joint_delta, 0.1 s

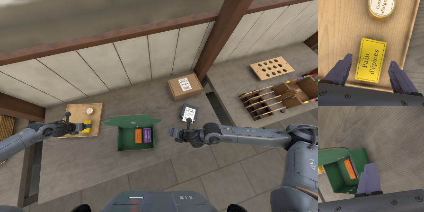R joints 61 53 -108 131 -24 -37 -34, 312 -72 140, 27 49 -83, -11 -84 -54, 0. L joints 64 84 -110 95 -29 -9 -80, 362 552 55, 26 2 -97, 6 -100 0, 77. Torso joints 773. Base. Head 0 69. Camera 216 0 840, 36 0 -93, 0 -100 0

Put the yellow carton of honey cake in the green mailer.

L477473492469531505506496 B500500500
